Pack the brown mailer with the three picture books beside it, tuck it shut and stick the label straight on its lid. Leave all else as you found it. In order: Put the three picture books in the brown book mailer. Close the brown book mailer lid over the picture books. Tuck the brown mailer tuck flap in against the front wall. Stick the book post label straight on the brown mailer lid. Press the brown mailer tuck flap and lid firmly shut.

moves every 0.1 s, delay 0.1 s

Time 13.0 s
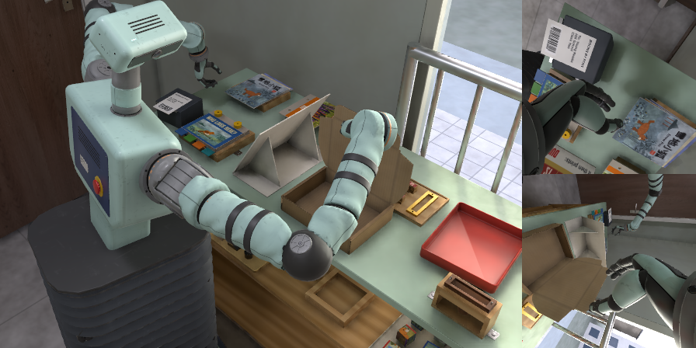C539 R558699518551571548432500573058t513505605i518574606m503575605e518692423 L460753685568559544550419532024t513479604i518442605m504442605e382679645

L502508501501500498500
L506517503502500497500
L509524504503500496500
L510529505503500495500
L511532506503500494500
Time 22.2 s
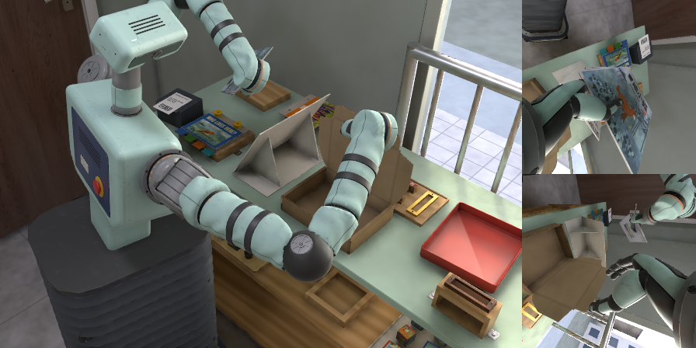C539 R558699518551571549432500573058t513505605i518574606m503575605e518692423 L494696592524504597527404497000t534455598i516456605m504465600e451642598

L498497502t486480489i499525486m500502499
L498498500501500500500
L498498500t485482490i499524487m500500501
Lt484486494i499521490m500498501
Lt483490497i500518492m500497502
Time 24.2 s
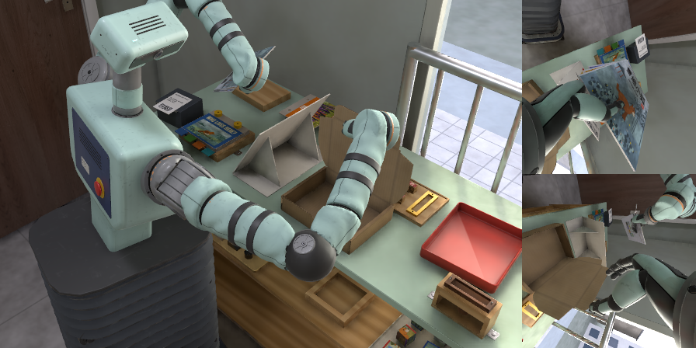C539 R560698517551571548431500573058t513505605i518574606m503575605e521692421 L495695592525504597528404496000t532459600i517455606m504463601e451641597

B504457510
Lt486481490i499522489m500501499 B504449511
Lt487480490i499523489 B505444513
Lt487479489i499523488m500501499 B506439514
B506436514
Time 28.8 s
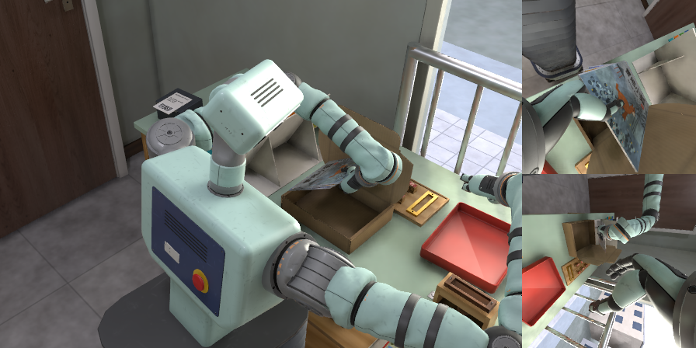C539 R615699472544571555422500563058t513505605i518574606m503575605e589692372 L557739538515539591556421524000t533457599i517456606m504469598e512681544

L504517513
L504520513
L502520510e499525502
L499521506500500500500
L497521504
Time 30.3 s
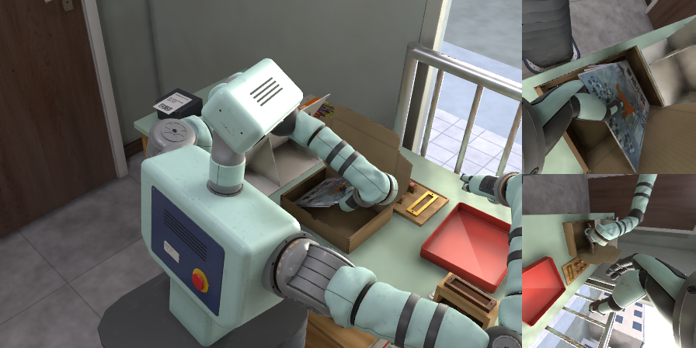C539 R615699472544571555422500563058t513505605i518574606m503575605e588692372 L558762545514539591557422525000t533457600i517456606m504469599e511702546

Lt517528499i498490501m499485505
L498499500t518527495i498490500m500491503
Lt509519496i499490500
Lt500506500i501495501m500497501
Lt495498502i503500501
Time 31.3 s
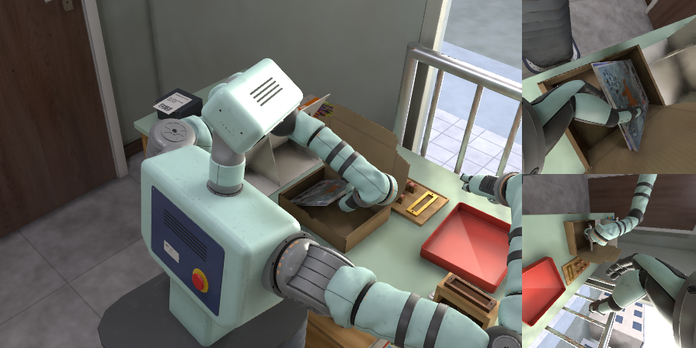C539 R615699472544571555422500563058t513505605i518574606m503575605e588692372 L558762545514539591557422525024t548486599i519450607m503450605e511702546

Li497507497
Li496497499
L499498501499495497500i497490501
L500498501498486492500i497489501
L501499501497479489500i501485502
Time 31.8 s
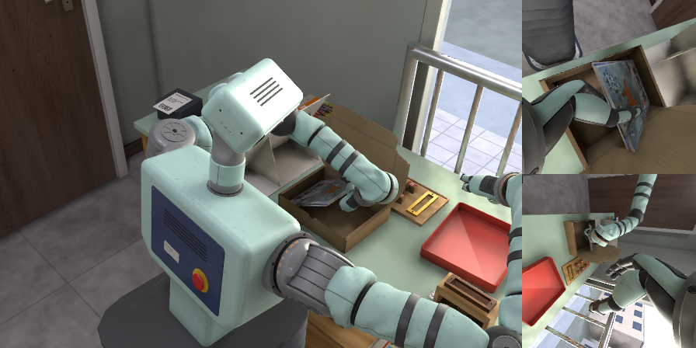C539 R615699472544571555422500563058t513505605i518574606m503575605e588692372 L558762545509540591552420529023t548486599i513451605m503450605e511702546

L501499502497478488500i506487502
L500499502497478488500i506493502
L500499502497478488500i506508501
L500499503497478488500i502511500m500502500
L499499503497478488500i498515498
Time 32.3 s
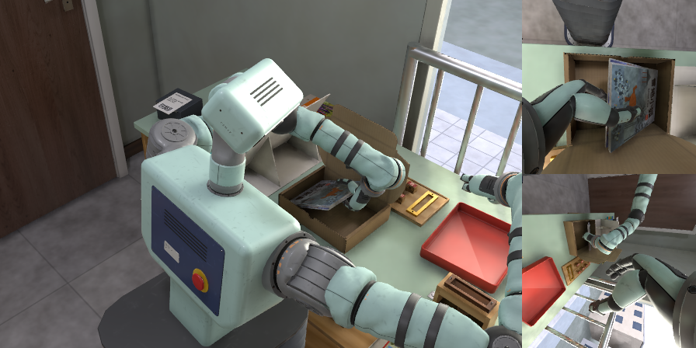C539 R615699472544571555422500563058t513505605i518574606m503575605e588692372 L559763546483545588520415548029t548486599i519439608m503449605e510700547

L498498503497478488500i496515496m500501500
L499498503497478488500
L499499502497478488500m500499500
L498499502497478488500
L498499501497484491500
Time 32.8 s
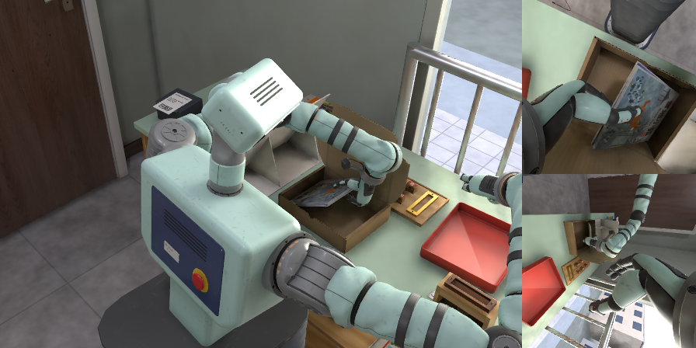C539 R615699472544571555422500563058t513505605i518574606m503575605e588692372 L558763547458558570475418552020t548486599i516456605m503450605e507699551

L498498501499492495500
L498498501
L498498500500500500500
hold
hold
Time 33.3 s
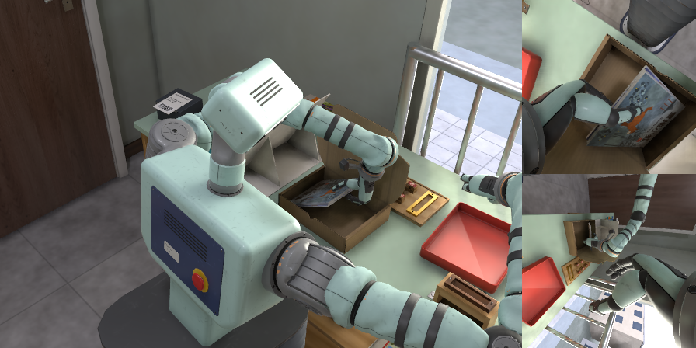C539 R615699472544571555422500563058t513505605i518574606m503575605e588692372 L558763547454561564464421550020t548486599i516457605m503450605e505698554

L498500500t484498505i500491501m500492500
L499502500t465500505i502480499m500486500
L499502500t468505504i502471498m500483500
L498502499t480511501i503465495m500482500
L498502499i502472494
L499502499i500492499m500492499
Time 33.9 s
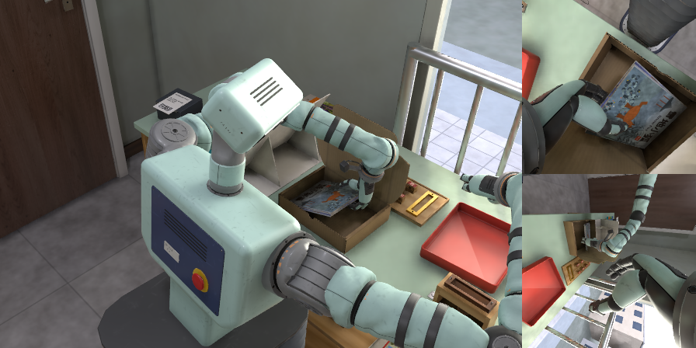C539 R615699472544571555422500563058t513505605i518574606m503575605e588692372 L558765547454561564464421550042t517488605i518432605m503434606e505700554

L498501500498499498500i499507503m501497499
L498501500495499496500i498511504
L498501501494499495500i499508503
L497501501494498495500m500502500
L497502501494497494500i500504501
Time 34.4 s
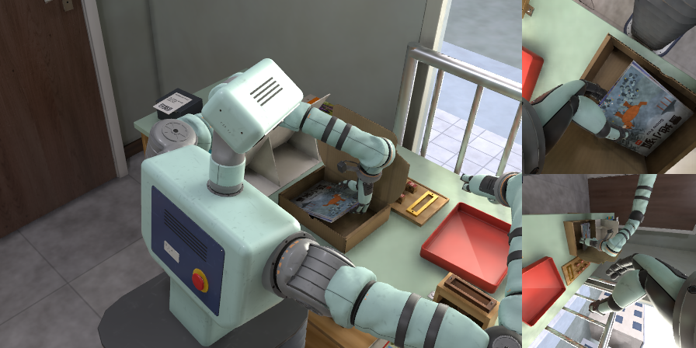C539 R615699471544571555422500563058t513505605i518574606m503575605e588692372 L558767546456566561460425553061t513496605i518422604m504423605e503701556

L497502501494498494500i500504500m500502500
L497502501493498495500
L498502501493498495500i500503500
L498502501494498494500
L497503501494498494500
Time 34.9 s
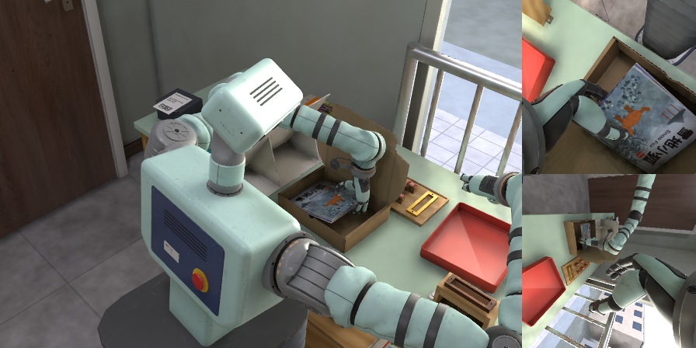C539 R615699472544571555422500563058t513505605i518574606m503575605e588692372 L557769546461578549450437560058t513496605i518426605m504425605e497704561

L497503501493498494500
L497503501493498495500
L497503501493498495500i500501500
L498504500494498494500
L498504501494498494500
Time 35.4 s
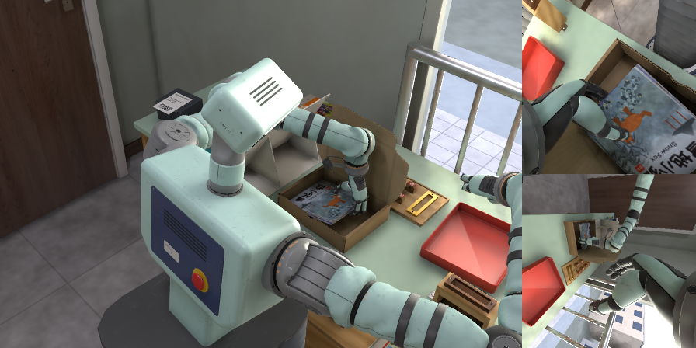C539 R615699472544571555422500563058t513505605i518574606m503575605e588692372 L557772546468587537442451565058t513496605i518426605m504425605e490708565

L497504501494498495500i499500500
L497505500493498495500
L498505500494498494500
L499506499495499495500
L499507499496500497500
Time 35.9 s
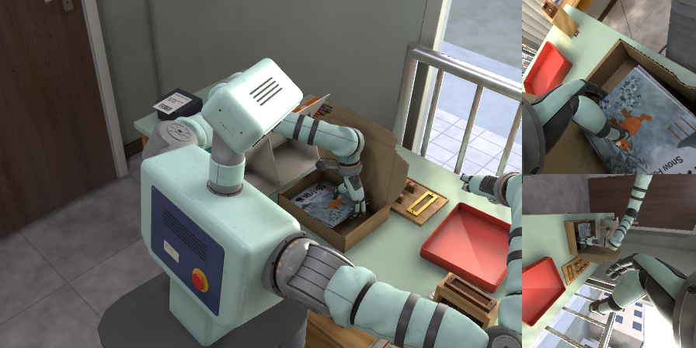C539 R615699472544571555422500563058t513505605i518574606m503575605e588692372 L557776546476594526435465567059t513496605i517425605m504425605e484713568

L500506499497500497500i501501500
L501506498497500496500
L502504496496500496500i501501501
L503499495495500495500
L502488496
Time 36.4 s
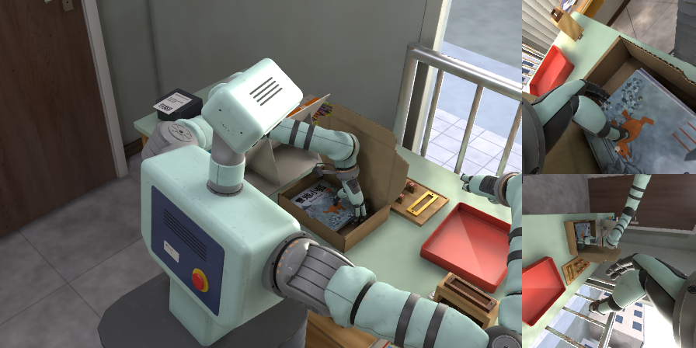C539 R615699472544571555422500563058t513505605i518574606m503575605e588692372 L558780545482597519433474570059t513496605i518425605m504425605e481718567

L500478498i500500499
L499470499
L498466500
R497499503 L494464503501502499500
R494500509499499500500 L489461507501504498500
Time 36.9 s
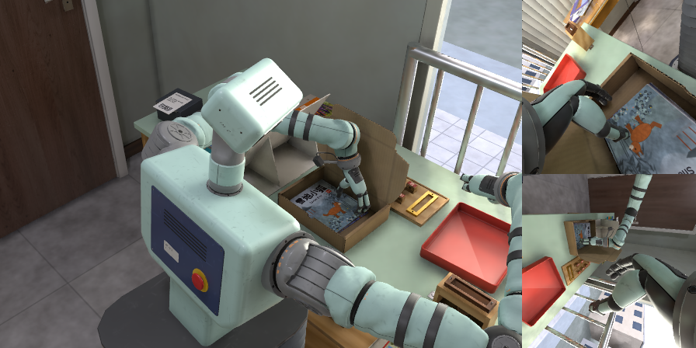C539 R615699472544571555422500563058t513505605i518574606m503575605e588692372 L559768544485598516432478570058t513496605i518426605m504425605e481713569

R486504524497496502500 L482458511501506495500
R479507539495493503500 L477456515501508493500
R475508549495492502500 L473455517500509491500
R473509552494492502500 L471455519500510490500
R472509552494491503500 L472456522500511490500
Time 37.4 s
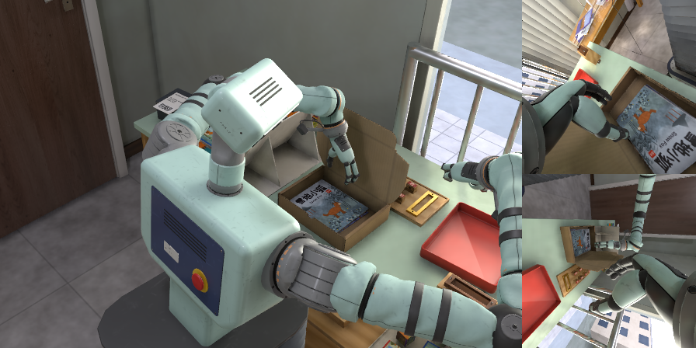C539 R607703487536576554417501555058t513505605i518574606m503575605e597696388 L550745550499598520439484578058t513496605i518426605m504425605e467702576

R472509552495491503500 L475457525500512490500
R473510552495491503500 L479461531501513489500
R473510552494492503500 L484466537501513487500
R473510553494492503500 L489471544500514486500
R474510551495492503500 L492475547501514486500
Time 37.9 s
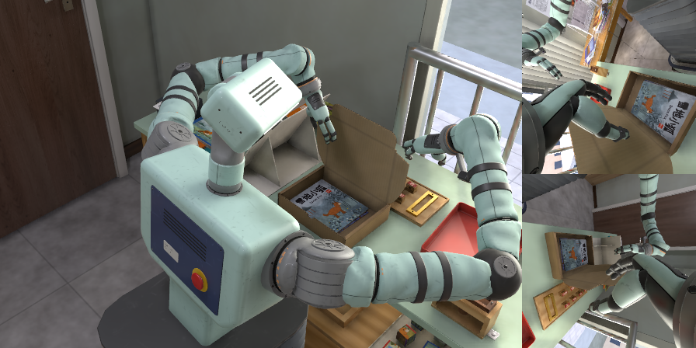C539 R593709517523584549409501540058t513505605i518574606m503575605e601698421 L539723566525595518456494590058t513496605i518426605m504425605e450695579

R478508542496493502500 L495480541501512489500
R484506530497495501500 L496485530501509492500
R491502515 L498490515501505495500
R496499504 L500495503
R499499499501500500500
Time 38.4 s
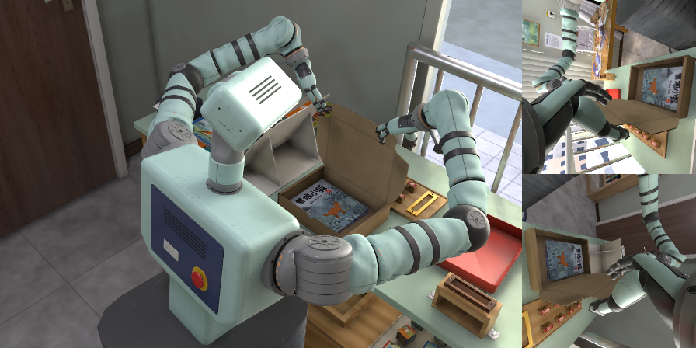C539 R583714537514589544405501530058t513505605i518574606m503575605e595698445 L537714585545588511475501597058t513496605i518426605m504425605e449696579

hold
hold
L499499500
hold
R500498498
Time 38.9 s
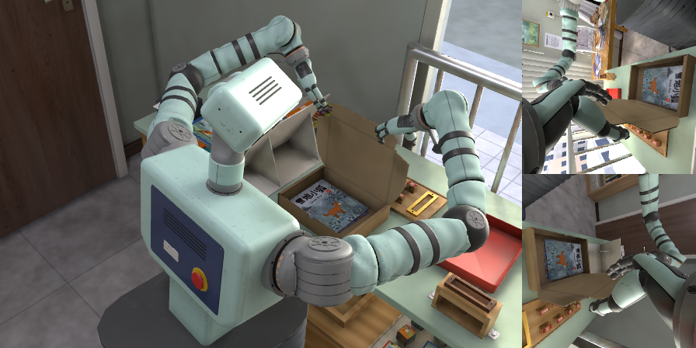C539 R583714538514588545405500530058t513505605i518574606m503575605e595698445 L537714585545588512474500597058t513496605i518426605m504425605e449696579

R500498497 L501498497
R501498497
L500498497
R500498498
hold
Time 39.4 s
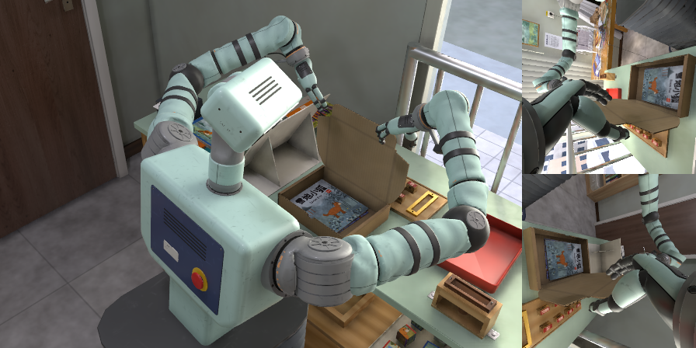C539 R583714537514588545405500530058t513505605i518574606m503575605e595698445 L537714585545588512474500597058t513496605i518426605m504425605e449696579

hold
R500510504 L506510500
R501522510 L512521500
R502526512 L515525501
R502525512 L514525501
R502522509 L510522501
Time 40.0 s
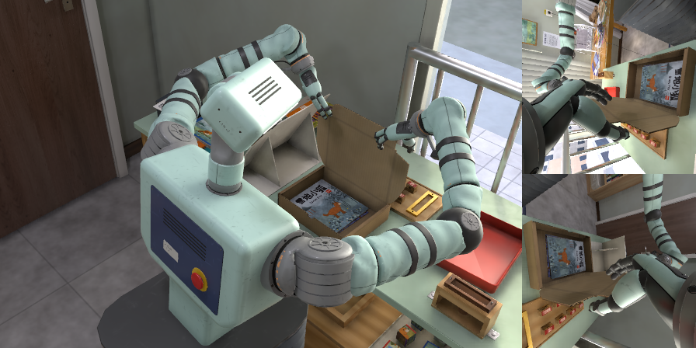C539 R584722541514588545405500530058t513505605i518574606m503575605e593702448 L542722585545589511475501597058t513496605i518426605m504425605e453700579

R503518506 L507518501
R503516504500502500500 L505516501
R502514503500504500500 L504513501501497499500
R500508502501509500500 L503508499500491499500
R498502500501514500500 L501502497500486500500
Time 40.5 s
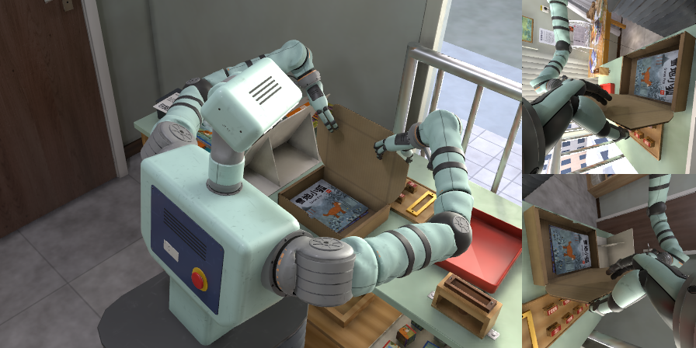C539 R585733545515589544405500532058t513505605i518574606m503575605e591708451 L546733587545588512473500596058t513496605i518426605m504425605e457706578

R496499498500517500500e506498490 L500499495500483500500
R495498498500518500500m500499500 L499498494500482500500
R495498499500518500500t501508500i500496500m499497500 L499498494500481500500t501497500i500503500m499502500
R496498499500519500500t502516500i500491500m499494500 L500499495500481500500t502489500i499509500m499504500
R495499498501519500500t504522498i500487499m499492499 L499499494500481499500t503482500i499513500m498506500e489492501
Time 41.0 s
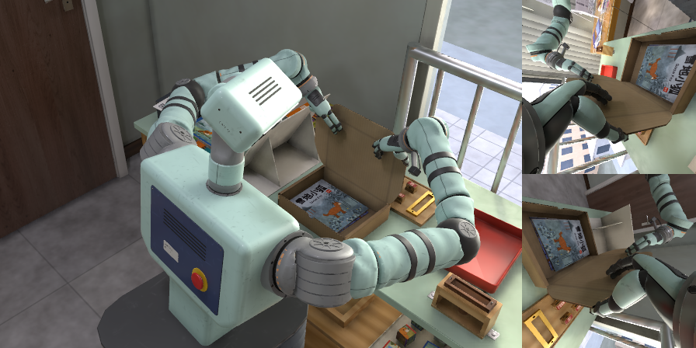C539 R584734545528589537420500560058t510503605i518574606m505575605e594707446 L546734586539588526444500583060t510498605i518426605m505425605e449706578

R493499498501519500500t504515499i500493499m499494499 L499498492500481499500t504484500i500509500
R491498499500518500500t503511498i500495499m499492499 L499498491500482500500t504489499m498507500
R489498501500516500500t503506499m499493500 L501499490500484500500t503495500i501500500m499505500
R487498502500511500500t503503500i500500501m499495501 L503498487500489500500t503500500i500498500m499502500
R485498503500506500500t503501500i500502500m499498500 L504498484500494500500t503502500i500497500
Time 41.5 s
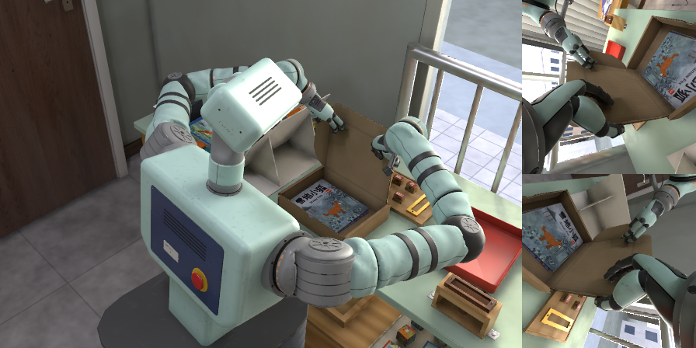C539 R581734545539588526444500583036t510516604i518562605m504566604e594704445 L546734582528588537420500560040t510487604i518438605m504431604e444702579

R484498506500501500500t503501500i500503500m499502501 L506498484501499500500t503501500i500497500m499497501
R486498507500496500500 L507498485501504500500t503499500i500497500
R491498503500494500500t502504500i500502500 L504498490500506500500t503497500m499496501
R497497498500495500500t502505500m500502500 L499497497499505500500t503496500i500498500
R505497489500497500500i500501500 L491496505500503500500m500498500
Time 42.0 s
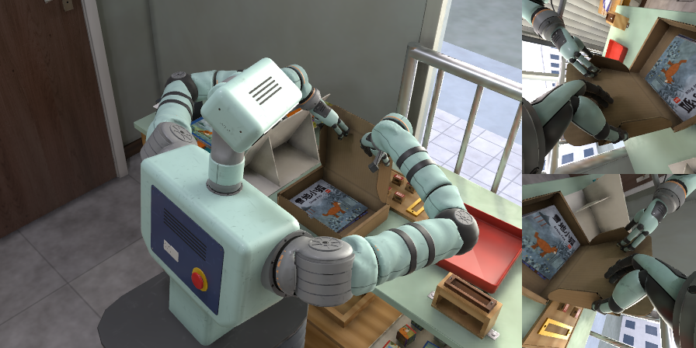C539 R575734548539588526445500583044t511508604i518565605m503564605e593704449 L548734576529588538420500560052t511498604i518434605m504432605e446702579

R512494481t502500500i500507500m500507500 L484494512
R512486476500499500500t502495500i500509500m500510500 L478486512
R509477474500498500500t501493500 L475477509500501500500t500498500i500499500
R506467473500495500500t500495500 L474467505500505500500t500502500i500493500m500496500
R504460475500492500500t500499500m500501500 L476461503500508501500
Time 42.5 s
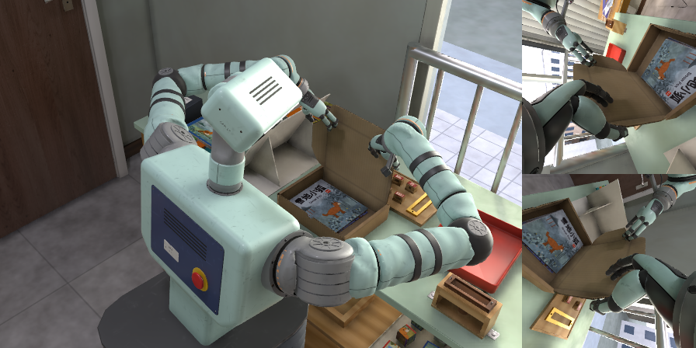C539 R579729539538588528441500581056t513505604i518573605m503574605e597701439 L539728582530588537422501562050t513493604i518432605m503430605e437698578

R502463480499491500500 L481463501500509501500
R501471485499492500500 L487470500500508500500
R500482491 L493483500500505500500
L497493500
R500497499
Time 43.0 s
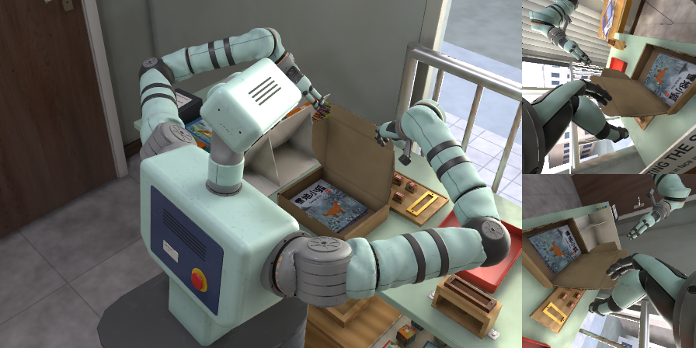C539 R580713529534588532432500573058t513504604i518574605m503575605e599693432 L530713582535588532431501572057t513495604i518426605m503426605e431690577

hold
hold
hold
R492494497492490494500t500505500i500494500m500495500 L496498498505510503500t500494500i500506500m500505500
R484489496484481488500 L493498499511519507500
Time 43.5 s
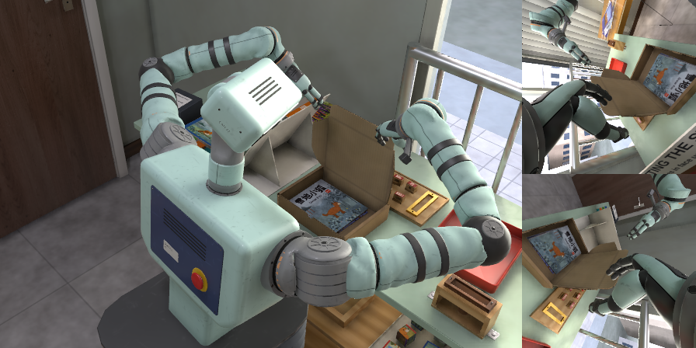C539 R580712530534588532432500573058t513504604i518574605m503575605e599692432 L530712583535588532431500572057t513495604i518426605m503426605e431690577

R480488497481479486500t500505500i500494500m500495500 L492499501512522508500t500494500i500506500m500505500
R480488497481479486500t500505500m500495500 L491499501512522508500t500495500i500505500m500505500
R480487496481479486500t500505500i500497500m500499500 L491499500513522507500t500496500i500505500m500505500
R481488496481479487500t501518497i500488499m500494499 L492499499513522507500i500502500m500501500
R482489498482479487500t500502500i500499500m500499500 L492499499513522508500t501483497i499511498m500505499
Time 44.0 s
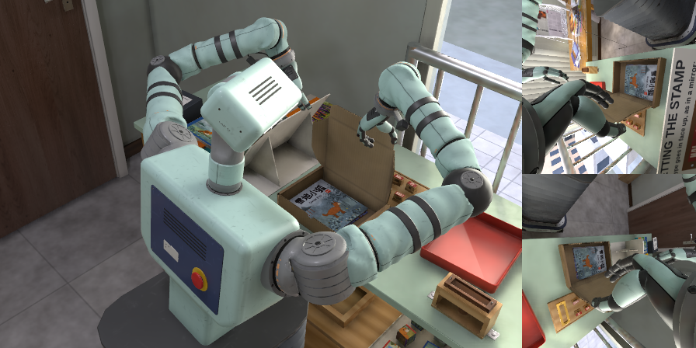C539 R570706528548586516414542530042t513512604i518566605m503568605e592677448 L526712584538584538471472591040t513487604i518435605m503434605e436689578

R482490501484479486500t499497500 L492499499512521508500t500498500i500501500m500501500
R483492510487478486500 L492498500512521508500t501486498i500509499m500507499
R485496520491476488500 L492499500513522508500t500507501i500495501m500500501
R487499532496474489500 L493499500512522508500
R490502540500473490500 L493499500512521507500t499509501
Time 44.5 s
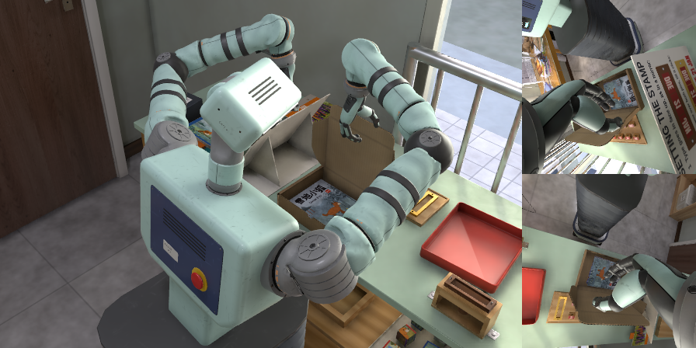C539 R561703535561577520426564481041t513513604i518566605m503567605e577667465 L521713584543581541515449585028t513479604i518440605m503438605e440687578

R493505543503474492500 L494499500511519507500
R496509542505476493500 L496499500510518506500
R500512535505481494500 L498500501509517506500
R503515527504487495500 L499501501507515505500
R507518519504493496500 L501501501506513504500
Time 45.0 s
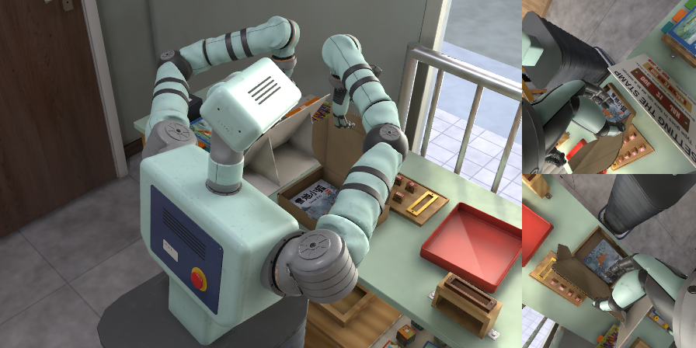C539 R559708558556568547449573455041t512512604i518566605m503567605e561676480 L519713586548578539549439562037t513486604i517436605m503436606e443686579

R509521513504497497500 L502501502505511504500
R511523510504499498500 L504501503504510504500
R512522509504500498500 L506502503502508503500
R510519507505500496500 L508503504501506502500
R507516504506500494500 L509503504500505501500
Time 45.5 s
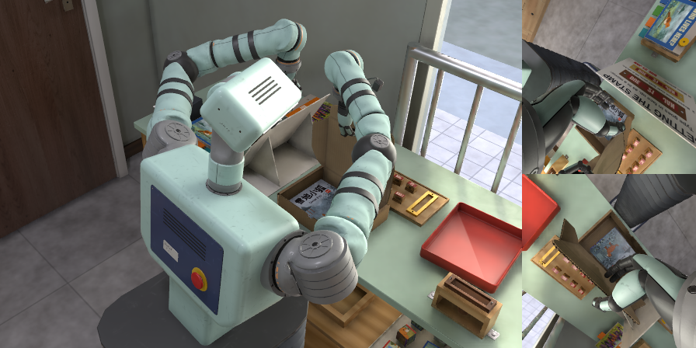C539 R565720566557562554455578457041t512512604i518566605m503567605e557684484 L522715588550579535563439548037t513486604i517436605m503436606e447687579

R503509500509501491500 L510503504500504501500
R499504497512501489500 L510503504499504501500
R498501496513500488500 L511503504499504501500
R498501496513499487500 L511503504499503501500
R498502496513500487500 L510504504499503501500
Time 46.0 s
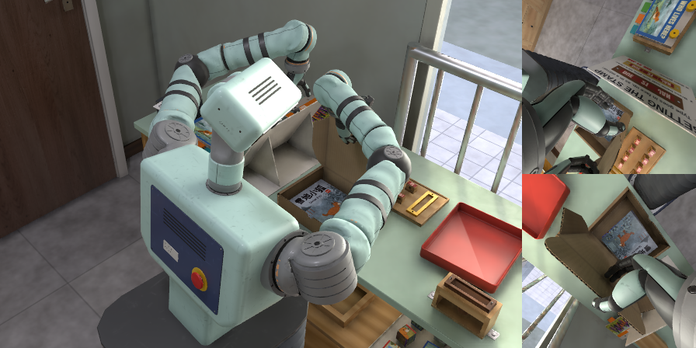C539 R566723567567538563472592474043t512511604i518566605m503567605e564689480 L527718591551581529569441543037t513486604i517436605m503436606e454689579

R498503497513500487500 L510504504499503501500
R499503498513500487500t501503501m501499501 L509503504500502501500
R500505499513500487500t501508500i500497500 L508503504500502501500
R502508500512500488500t501518499i500492500m500496500 L508504504
R504510501510500490500t502533493i499484497m500493498 L507503504500501500500
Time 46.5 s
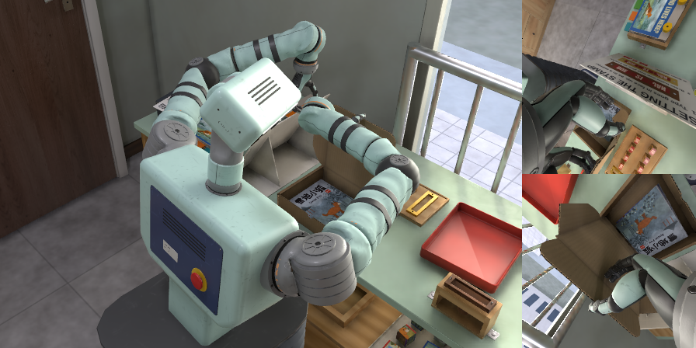C539 R565724566572505569497600497049t513504605i518565605m504566605e569693478 L532721594550583525572444541037t513486604i517436605m503436606e461691578

R505513503508500492500t504547486i499476493m500489497e497509502 L506503503
R507518505506501494500t504549484i499479493m500490497 L506503503500501500500
R507521505504501495500t500501500i501516503m500507502 L506504504
R506520503503500496500t499482503 L505503504
R503515501502500498500t499479503i501522505 L503501502
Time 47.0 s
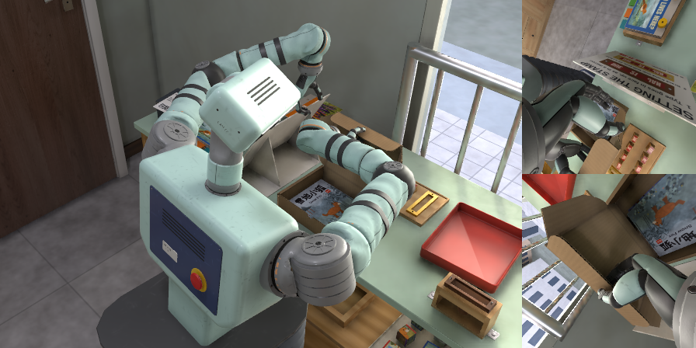C539 R568731569572486568510599509022t513521603i517552603m504560604e567698478 L536724596551583524573444540037t513486604i517436605m503436606e465693577

R500506499t499490501i501508501
Rt500497500i500505500
Rt500501500i500505500m500502500
Rt500505500i500505500m500501500
R500499499t499506500
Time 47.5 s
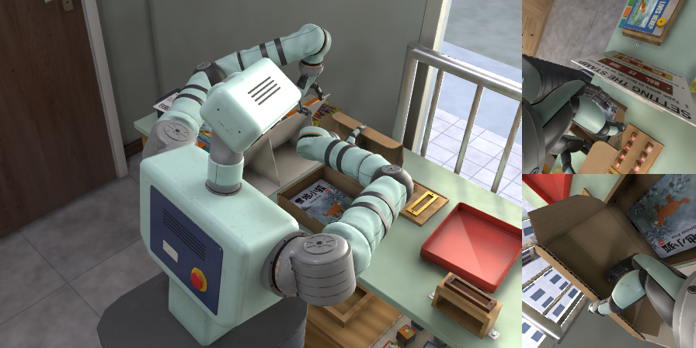C539 R568734569572485568511599510049t513504604i518564605m504566605e567700478 L536724597551583524572444540037t513486604i517436605m503436606e465694577

Rt499508500i500505500
Rt499509500
R501499499t499509500i500504501
Rt499509500
hold
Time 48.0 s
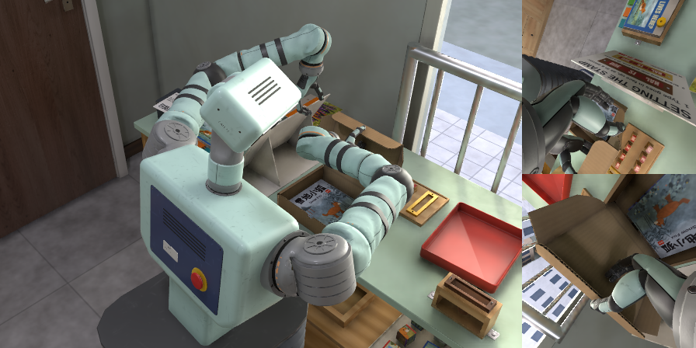C539 R568734569572485568511599510045t513509605i518567605m504566605e567700478 L536724597551583524572444540037t513486604i517436605m503436606e465694577

R502502499t499508499 L500499499
R503508500501500499500 L502501500
R504512500502500498500t499508499 L503502501
R503509500
R502505499t500512499
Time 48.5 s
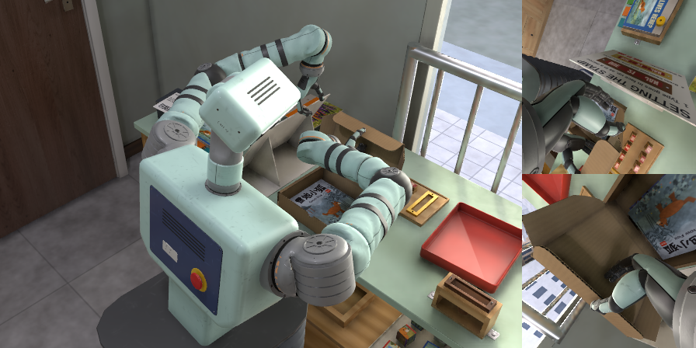C539 R568736569571482568513598512045t512508604i518564605m504566605e567702478 L537725597551583524572444540037t513486604i517436605m503436606e466694577

Rt501513499i500506500
Rt501514499i500507500
Rt501514499
R501501499t501514499
Rt501514499
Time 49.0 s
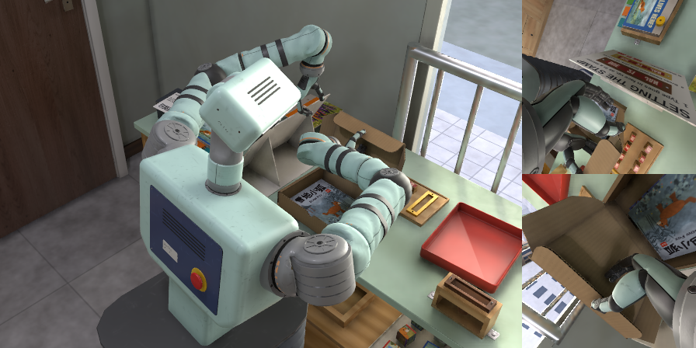C539 R568737570571482568513598512044t512510605i518566605m504566605e566702478 L537725597551583524572444540037t513486604i517436605m503436606e466694577

Rt501514499
L501499500
Rt501513498
hold
hold
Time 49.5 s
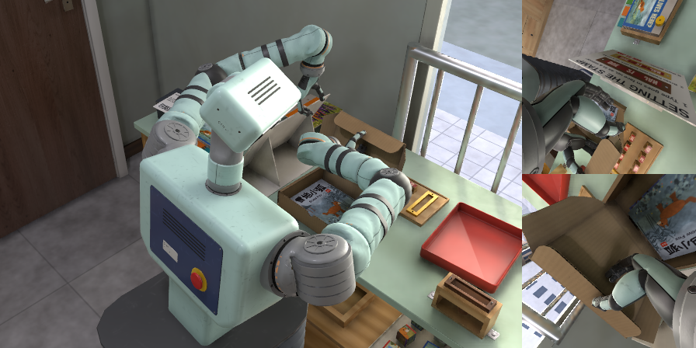C539 R569737570571482568513598512042t512513605i518568605m504566605e566702478 L537725598551583524572444540037t513486604i517436605m503436606e466695577

R496494493498500502500t501510498i501504500m500501500
R490487488496500504500t501508499i501505500m500502501
R486481484494501506500t501506499i500501500m500502500
R482477480493501508500t501503499i500498500
R478475477491501509500t501501500i499497500
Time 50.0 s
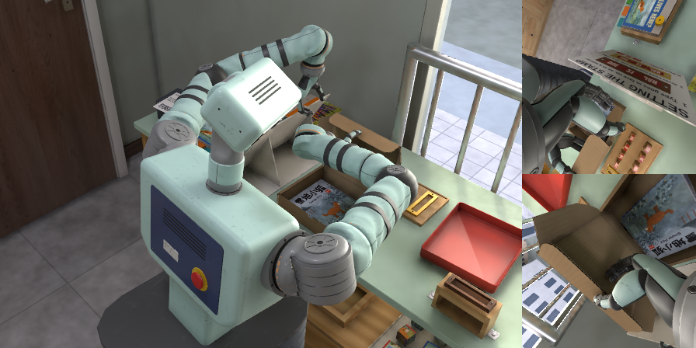C539 R563732565572492569506600506040t513518604i518572605m504568605e569699477 L537725598551583524572444540037t513486604i517436605m503436606e466695577

R477476474489501511500t501499500i500497500
R485479467486500514500t500494501
R496482461484498515500t500493501i500499500
R515485456482497516500t499493500
R530487452481496516500
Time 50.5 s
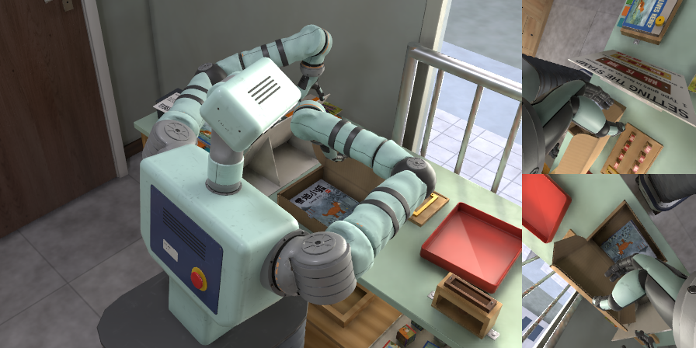C539 R556722547568526569482597481043t513513605i518569605m504568605e575690472 L537725598551583524572444540037t513486604i517436605m503436606e466694577

R537488452481495516500t500498500
R538490456482494516500
R538494469483494516500
R540498486483494514500
R543504508484493512500
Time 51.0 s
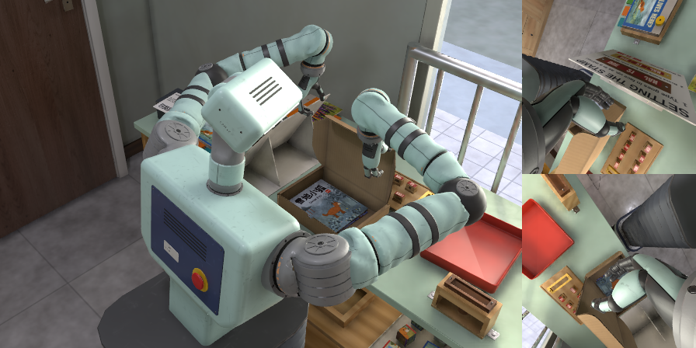C539 R576720526547565560460576449046t513510604i518568605m504568605e592685451 L537725597551583524572444540037t513486604i517436605m503436606e466694577

R543508523487492511500
R537509525490493509500
R527507520493495505500
R514503510497498502500
R504499502
